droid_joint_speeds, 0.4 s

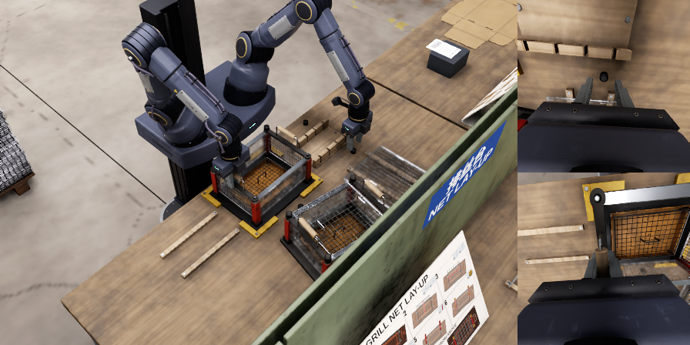R joints -16 17 -14 119 -22 48 17, 377 -218 142, 0 0 -100, 0 100 0, 15. L joints -14 44 -26 96 -3 41 -2, 495 240 49, 0 0 -100, 0 100 0, 40. Torso joints 531. Base. Camera 1244 -926 1430, -48 46 -75, 71 70 -4

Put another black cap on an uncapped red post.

[0.00, 0.00, 0.00, 0.01, 0.00, -0.01, 0.00, 1.00, 0.09, 0.16, 0.04, 0.00, 0.02, -0.17, -0.02, 0.64, 0.000, 0.000, 0.000, 0.000]
